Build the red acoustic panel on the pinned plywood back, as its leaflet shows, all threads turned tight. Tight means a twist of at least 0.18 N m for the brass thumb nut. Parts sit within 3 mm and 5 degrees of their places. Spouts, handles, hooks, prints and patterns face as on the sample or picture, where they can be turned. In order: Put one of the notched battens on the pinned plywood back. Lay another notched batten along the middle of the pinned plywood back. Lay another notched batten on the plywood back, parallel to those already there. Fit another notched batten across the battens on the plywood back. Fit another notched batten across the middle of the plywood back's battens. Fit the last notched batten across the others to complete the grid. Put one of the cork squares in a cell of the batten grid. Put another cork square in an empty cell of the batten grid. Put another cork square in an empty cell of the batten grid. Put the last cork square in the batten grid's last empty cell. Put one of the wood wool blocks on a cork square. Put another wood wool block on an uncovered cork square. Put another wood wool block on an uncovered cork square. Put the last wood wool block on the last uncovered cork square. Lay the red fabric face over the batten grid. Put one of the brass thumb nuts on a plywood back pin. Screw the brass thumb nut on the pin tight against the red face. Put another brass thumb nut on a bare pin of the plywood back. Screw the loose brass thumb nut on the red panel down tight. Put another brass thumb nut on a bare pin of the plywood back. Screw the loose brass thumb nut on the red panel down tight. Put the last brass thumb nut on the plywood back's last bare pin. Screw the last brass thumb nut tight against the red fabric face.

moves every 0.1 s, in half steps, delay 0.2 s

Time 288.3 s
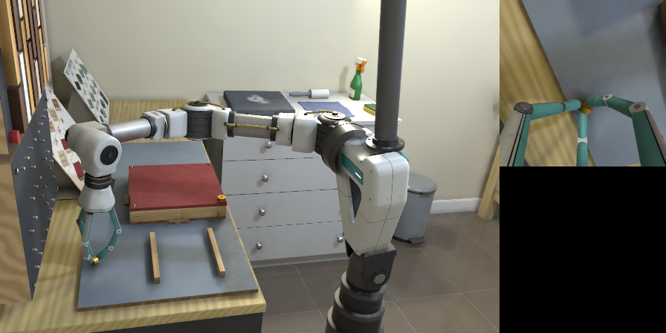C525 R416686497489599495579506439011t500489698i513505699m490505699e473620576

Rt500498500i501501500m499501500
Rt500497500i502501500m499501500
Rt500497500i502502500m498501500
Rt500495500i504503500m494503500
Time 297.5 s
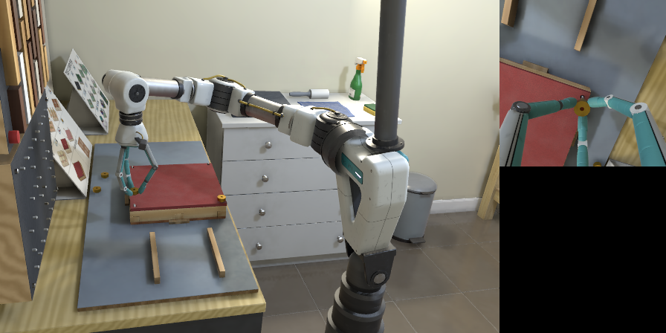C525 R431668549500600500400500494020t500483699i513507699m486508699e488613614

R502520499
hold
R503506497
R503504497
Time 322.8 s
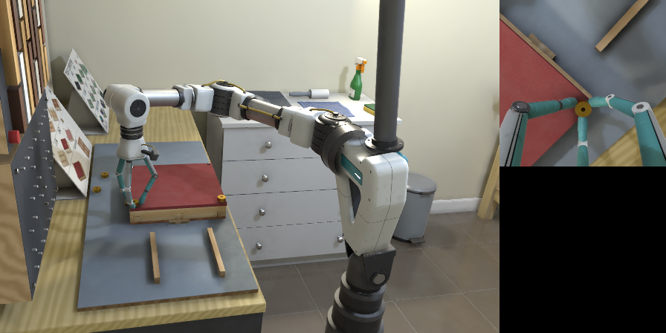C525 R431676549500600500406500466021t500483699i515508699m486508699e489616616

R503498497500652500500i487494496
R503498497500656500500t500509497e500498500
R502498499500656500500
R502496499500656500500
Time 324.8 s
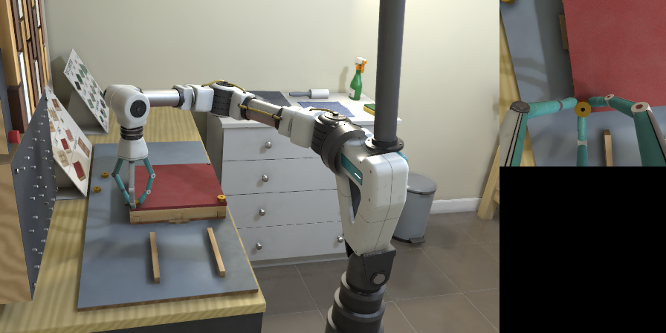C525 R431676549500600500583500444020t500484699i514507699m486507699e489616616

R503498497500656500500e499498498
R503498497500656500500
R503496497500656500500
R504498499500650500500t500510497i488493496m512493496
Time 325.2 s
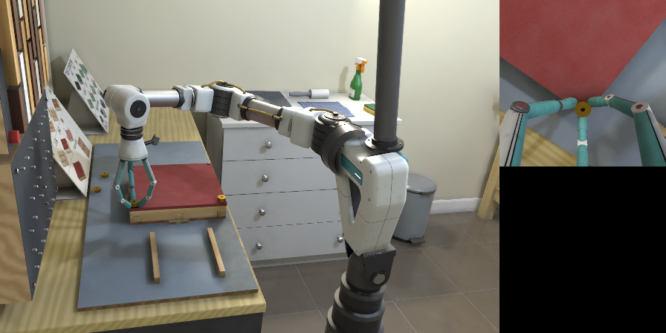C525 R431676549500600500516500401020t500484699i514507699m486507699e489616616

R504498499500612500500t500503499i496498499m504498499
Rt500499500i501500500m499500500
Rt500499500i501501500m499500500
R502498499500510500500t500498500i501501500m499500500
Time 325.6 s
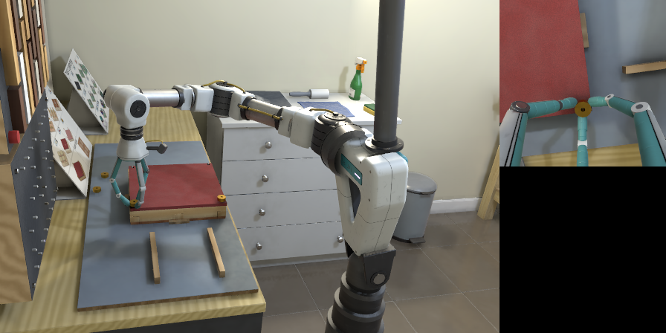C525 R431676549500600500452500412022t500483699i515508699m485509699e488616616

Rt500498500i501501500m499500500
Ri501501500
hold
R503496497500492500500t500498500i503502500m497502500
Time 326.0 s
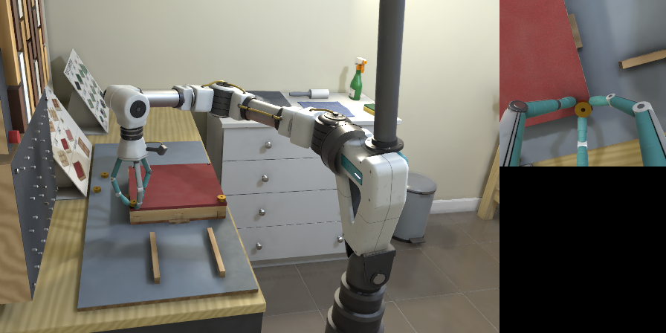C525 R431676549500600500448500414026t500480699i517509699m483509700e488616616

R503496497500454500500t500497500
R503496497500410500500i502502500m498502500
R502496499500374500500
R502496499500356500500e501498502
R502496499500348500500t500500501
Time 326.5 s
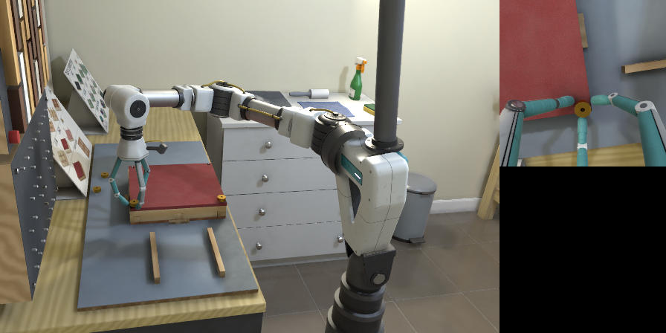C525 R431676549500600500473500404032t500477699i519511699m480511700e488617615

R503496497500344500500
R504498499500344500500
R504498499500344500500
R503498500500344500500
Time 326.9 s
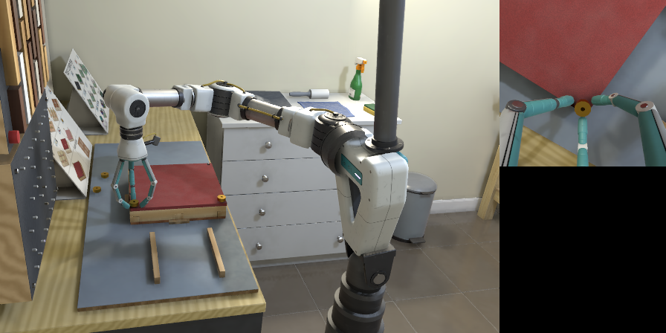C525 R431676549500600500550500413033t500477700i519511699m480511700e488616615

R502496499500344500500e501498502
R502498499500344500500
R503496497500344500500
R503498497500344500500
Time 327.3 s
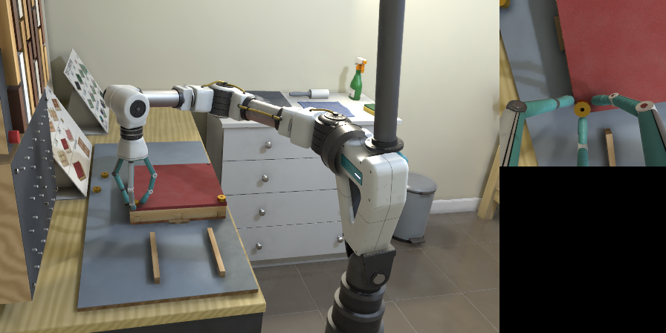C525 R431676549500600500597500478033t500477700i519511699m480511700e488616615

R503498497500344500500
R502498499500344500500
R502496499498344501500e503498503
R503496500498344501500
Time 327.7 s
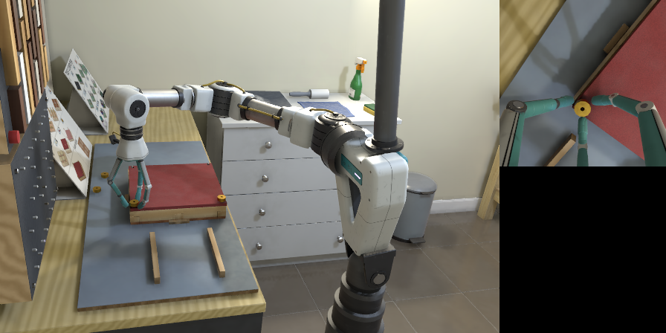C525 R431676549500600500582500557033t500477700i519511699m480511700e488616615

R503496500500344500500
R504498499500344500500
R503498497500344500500
R503498497500344500500
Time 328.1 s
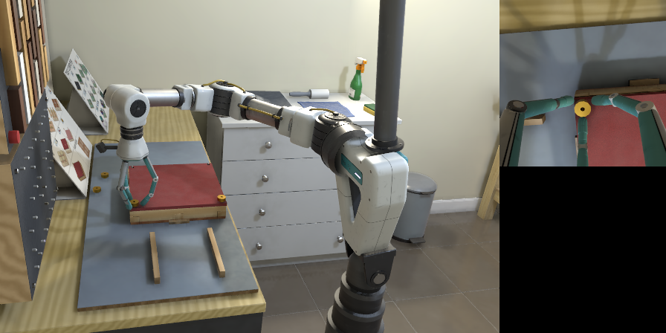C525 R431676549500600500514500599033t500477700i519511699m481511700e489616616

R502496499500344500500
R502496499500344500500e500498500
R502498499500344500500
R502498499500344500500
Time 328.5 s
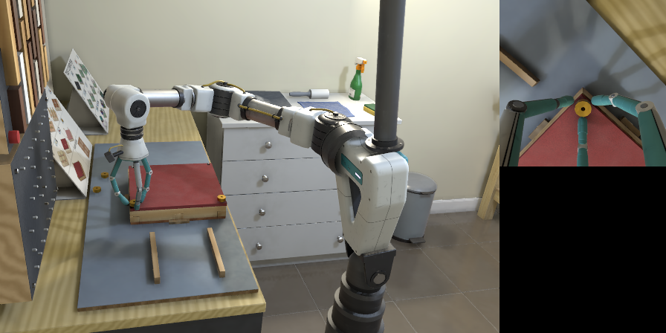C525 R431676549500600500437500578032t500477700i519511699m481511700e488616615

R504498499500344500500
R504498499500344500500
R503496497500352500500
R502496499500390500500
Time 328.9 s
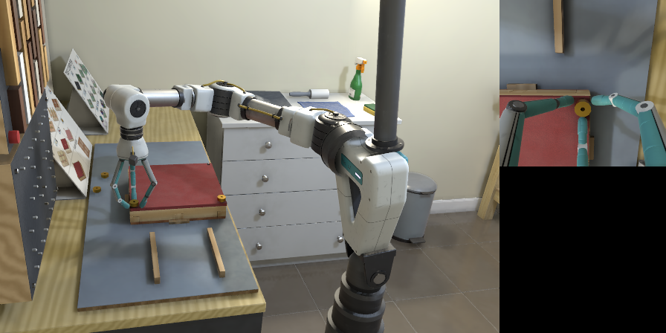C525 R431676549500600500400500506032t500477700i519511699m481511700e489616616

Rm499501500
hold
R503498497500490500500
hold
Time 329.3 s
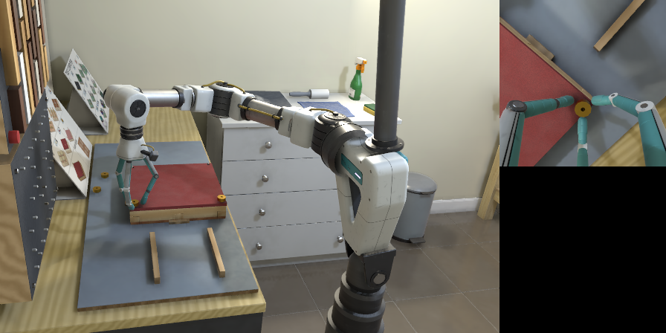C525 R431676549500600500412500452033t500477700i519511699m480511700e488617615

hold
hold
Rt500504500i498499500m503498500
Rt500506500i496498500m504497500
Rt500506500m504497500
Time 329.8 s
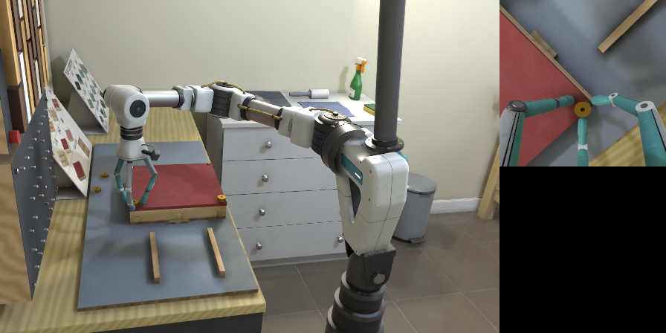C525 R431676549500600500414500450033t500477700i519511699m480512700e488617615

Rt500506500i496498500m505498500
Rt500501500i496498501m505498500
Ri496498500m500500499
R502498499t500507498i495497498m506496498
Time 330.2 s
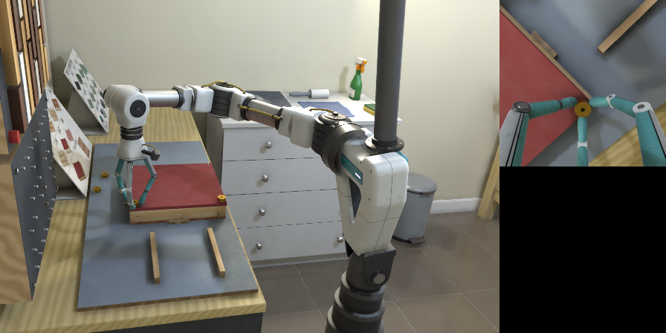C525 R431676549500600500413500450023t500483700i515509699m484510700e488617615

Rt500516495i487492494m516491494
Rt500518494i484490493m519489493
hold
R502496499500508500500i483489493
R502496499500544500500i482489492m519490492
R502496499500586500500t500517494i481488492m520489492e501496502
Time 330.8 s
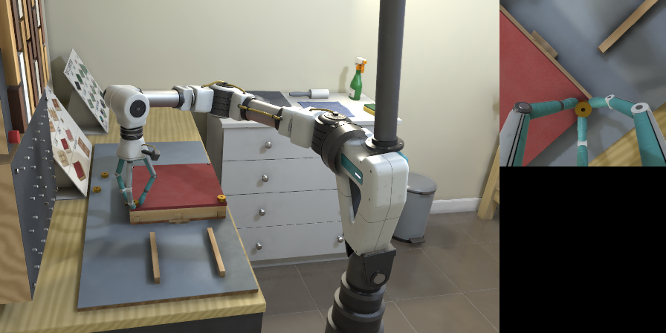C525 R431676549500600500413500450020t500485700i514509699m485508699e488617615

R503496497501620502500t500515495i483490493m517490494
R503496497501638502500m516490494
R503496497501646502500
R502498499500648500500
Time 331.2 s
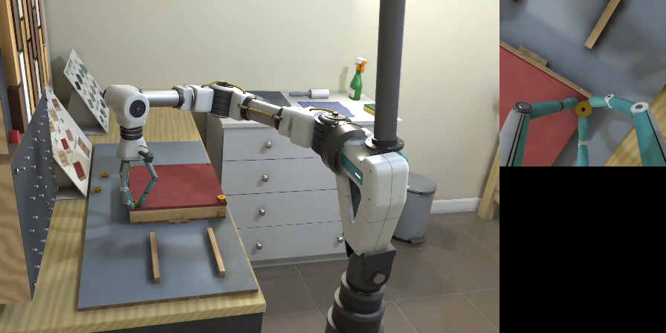C525 R431676549500600500400500491019t500485700i515508699m486509699e489616615

R502498499500648500500
R502498499500648500500e501500502
R502496499500650500500
R502496499501650502500
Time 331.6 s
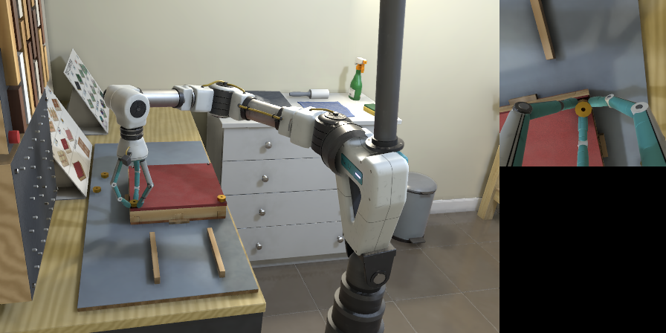C525 R431676549500600500422500563019t500485700i515508699m486509699e488616615

R503498500501650502500
R503498500501650502500i481491493m516489494
R503498500500650500500t500517494i479490491m518488493
R503498500500650500500t500515495i481491493m515489494e501498502
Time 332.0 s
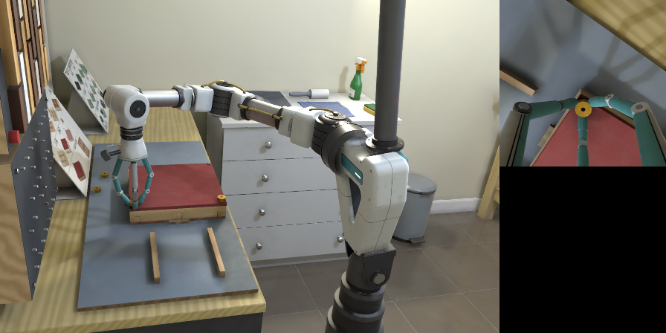C525 R431676549500600500490500600019t500485700i515508699m486509699e488616615

R503498500500648500500t500517494i479489491m518488493
R503498500500648500500t500519493i477488490m520487491
R503498500500648500500t500521492i474487488m523485490
R504498499500644500500
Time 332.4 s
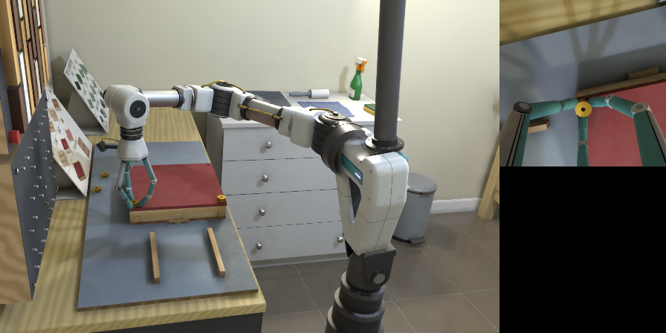C525 R431676549500600500564500577019t500485700i514508699m486508699e489616616

R507496499500618500500
R508496501500586500500
R510496499502560499500
R512496498502548499500
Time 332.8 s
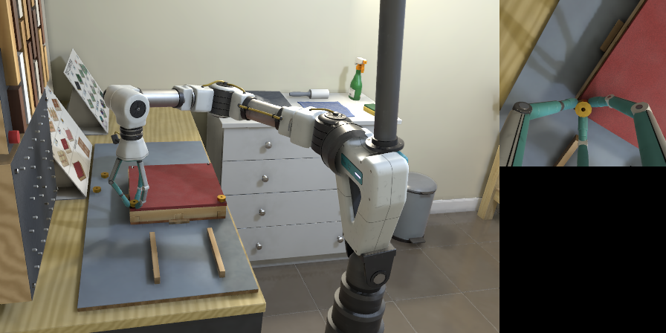C525 R431676549500600499599500517019t500485699i514507699m486508699e489616616

R512496498502556499500
R510496497500568500500
R510496497500580500500m522487490e500496500
R509496495500588500500
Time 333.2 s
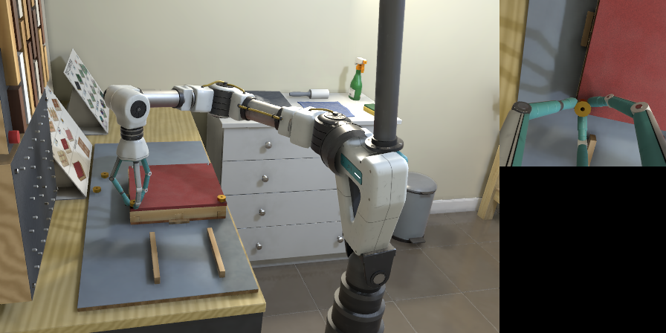C525 R431676549500600500599500487019t500484700i514507699m486507699e489617616

R507496496502590499500
R506496495502592499500
R506496495500592497500i473491489m519485491
R507496496499592498500i471493489m517483492
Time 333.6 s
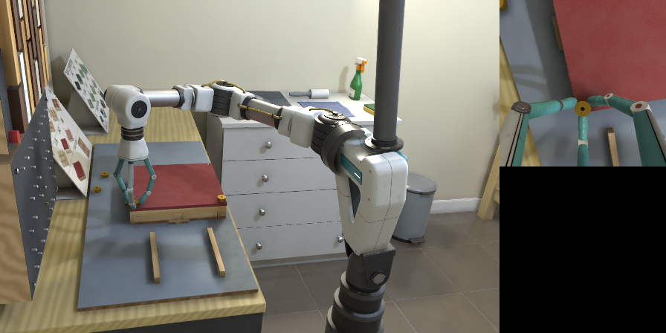C525 R431676548499600500583501445019t500484700i516505699m488509699e489616616

R505496493500590500500i472496490m518480491
R504496492500590500500i473498490m517477490
R502496490500592500500i473501490m515474490
R501496492500592500500t501521492i472503490m514472490
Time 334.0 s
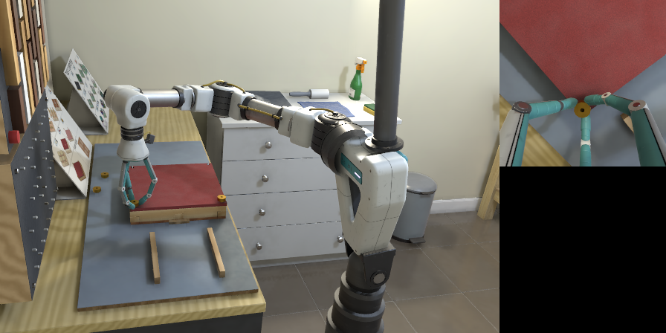C525 R431676549500600500548500412018t500485699i514500698m490513699e488616615

R501496492500592500500t501521492i471504490m513471490
R499496490500588500500t501521493i471506491m512469490e499498498
R499496490498566501500t501521492i470508490
hold
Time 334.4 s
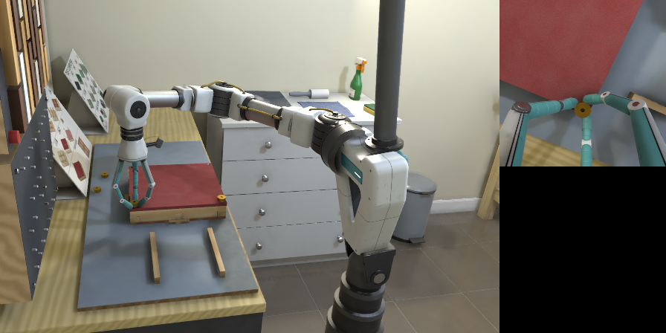C525 R431676549500600501502501400018t500485699i514499698m490513699e488616615

hold
Rt501521493i472509492m514469489
Rt501521493i476510493m516469488
hold
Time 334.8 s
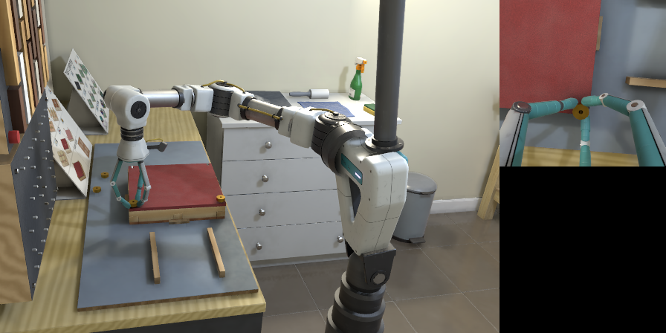C525 R431676548500600500480500402017t500485699i511498696m487512700e488616615

Rt501516495i484502495m517482492
Rt500505499i494502499m504492498
R498496494t500499500i500501500m499500500
R498496494500500500500i500502500m498500500
Rt500499499i500503499m497501500
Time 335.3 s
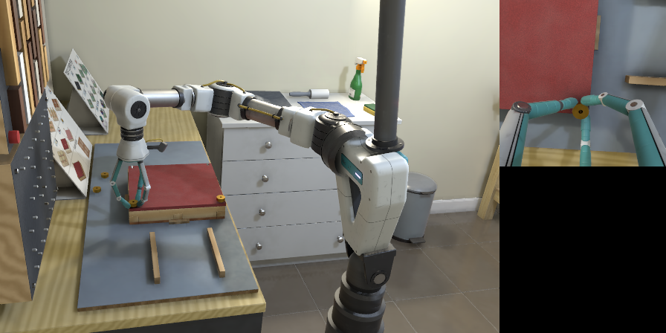C525 R431676548500600500479500402020t500483700i512496697m487513700e488616615

Rt500499499i500503500m497501500
Rt500496499i504507500m495502500
Rt500494500i507512502m494500500
Rt500494500i507512502
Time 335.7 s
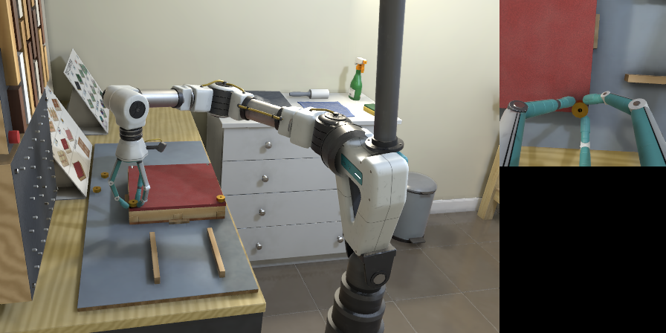C525 R431676548500600500478500402027t500479699i515501697m483514700e488616615

Rt500498501i504507502m498498500
Rm499499500
Rt500502500
Rt500501500
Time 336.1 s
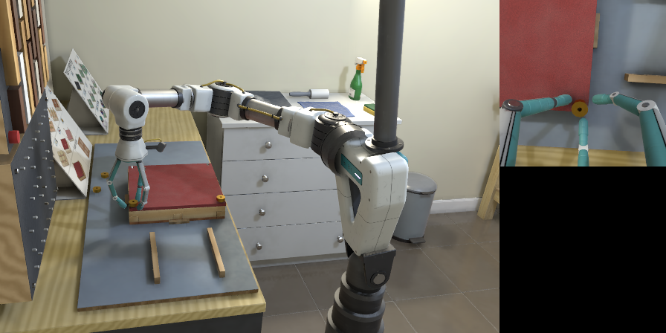C525 R430676548500600500479500402037t500475700i522512699m479513700e488616615

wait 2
R503496503
R499496506500494500500i500501500
R499496506500458500500
R500496503500418500500
R501496502500386500500
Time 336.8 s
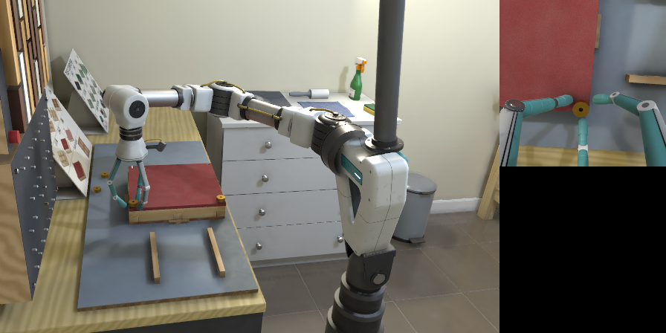C525 R430676549500600500483500401038t500475700i522513699m479513700e488616615

R503496500500370500500
R503496500500364500500
R503498497500362500500
R503498497500362500500e501498502
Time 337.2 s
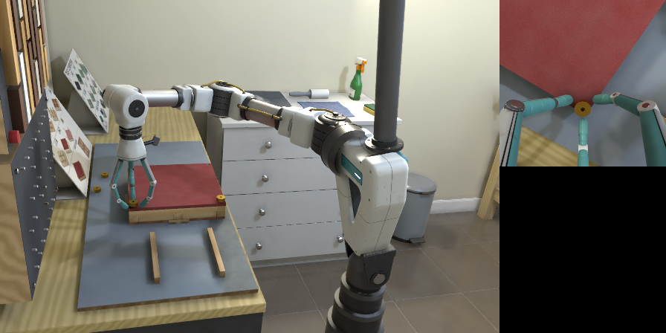C525 R430676549500600500545500411038t500475700i522513699m479513700e488616615

R503498497500368500500
R502496499498402501500
R502496499498442501500
hold
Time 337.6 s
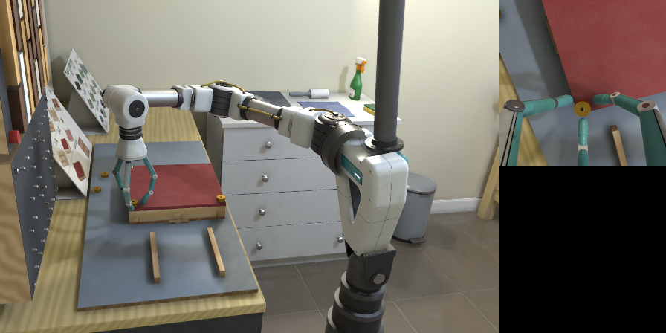C525 R430676549500600500591500459038t500475700i522513699m479513700e488616615

R503498497501490502500t500503500i498499500m502498500
Rt500505500i496498500m504497500
Rt500505500i496498500m504497500
Rt500505500i496498500m505497500
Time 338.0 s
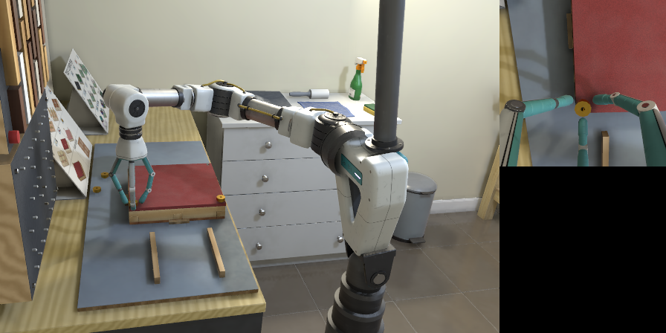C525 R430676549500600500595500470033t500478700i520512699m480511700e488616615

Rt500505500i496497500m505497500
Rt500505500i496497500m505497500
Rt500500499i496497500m501500500
Rt500506498i495497498m506497498
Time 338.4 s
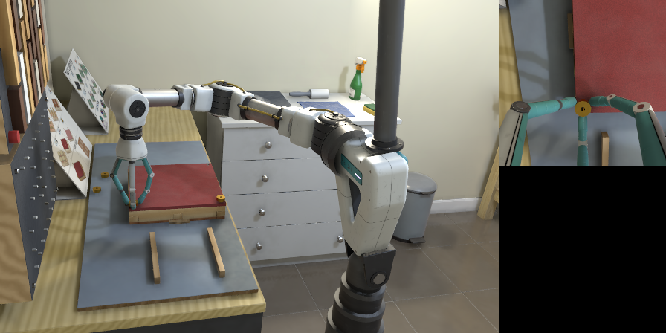C525 R430676549499600500595501470023t500482700i516509700m485508700e488616615

Rt500513495i486492494m515491493
Rt500516495i483490493m519489492
R504496499500502500500
R506496498500512500500
R507496496500522500500i483491493
R507496496500530500500t500515495i482491493m519489492
R509496495500538500500t500518494i480491492m521487491
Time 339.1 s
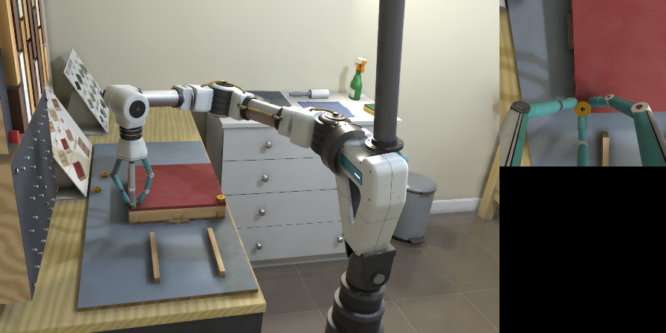C525 R430676549500600500595500467020t500484699i514507699m486508699e488616615

R509496495500552500500t500520493i477490491m522486490
R508496494500568500500t500521493i474491490m523484490
R506496495500578500500i473493490
R505496493500584500500i473495490m521482489
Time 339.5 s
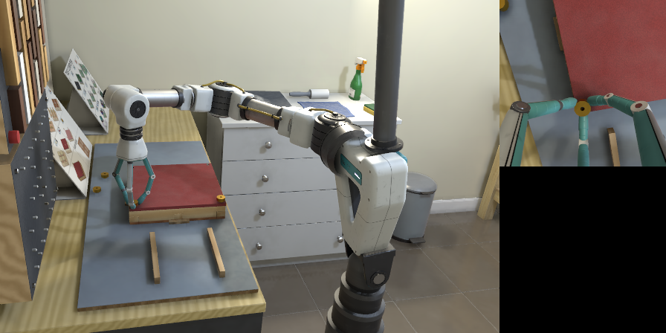C525 R430676549499600500585501448019t500483699i516504699m488509699e488616615

R503496495500588500500i472498490m519480490
R503494495500584500500i471500490m517477490
R503494495500564500500i470501490m514475490e499496498
Ri473496490
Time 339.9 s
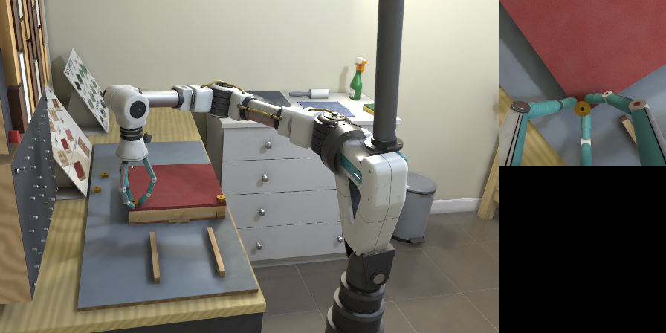C525 R430676548500600500556501417019t500483699i515504699m492512698e488616615

Ri474494490m512474490
R505496496
Ri474493490m511473490
hold
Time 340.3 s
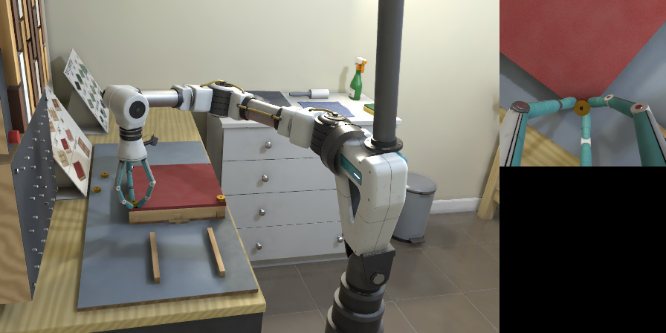C525 R430676548500600501537501407018t500482699i513507699m492511699e488616615

Rt500517494i481495493m513485493
Rt500506498i493498498m503493498
Rt500499500i501500500m499500500
Rt500499500i501501500m498500500
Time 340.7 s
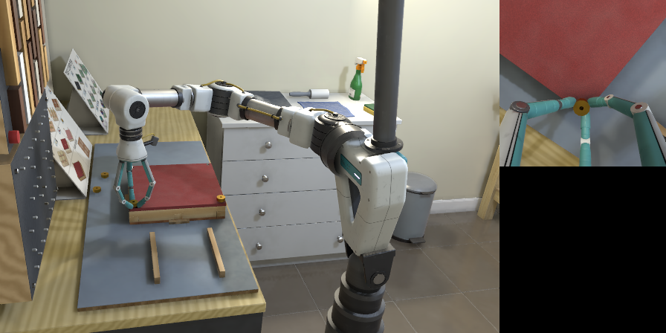C525 R430676548500600501537501407019t500481699i514507699m492511699e488616615

Rt500499500i501502500m498501500
Rt500499500i502502500m498501500
Rt500496500i505503500m493503500
Rt500495499i505504500m491502500
Ri504503500m492501500
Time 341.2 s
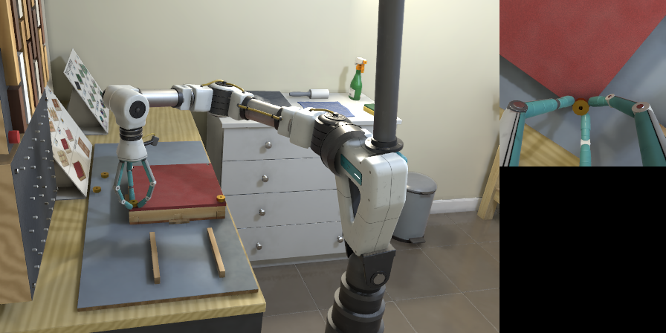C525 R430676548500600500536501407026t500478700i516509699m489512699e488616615

Rt500500499m495499501
Rt500501500
hold
Rt500501501
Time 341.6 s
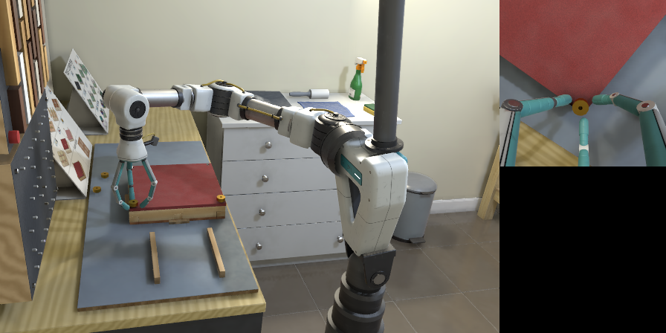C525 R431676548500600500536500407037t500474699i521512699m479513700e488616615

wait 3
R501496502
R501496504t500503500i498499501m503498500
Rt500506500i496498501m505497500
Rt500506500i496498500
Rt500506500i495497500m505497500
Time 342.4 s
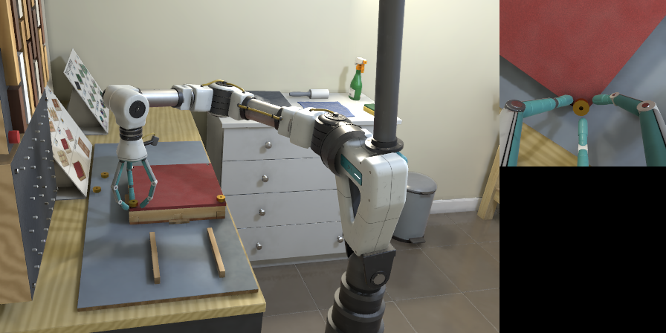C525 R430676548500600500536500407034t500477700i520512700m480512700e488616615

Rt500506500i495497500m505497500
Rt500501500i495497500m505497500
Rt500503499i498499499m502499499
Rt500510497i490494496m511494496
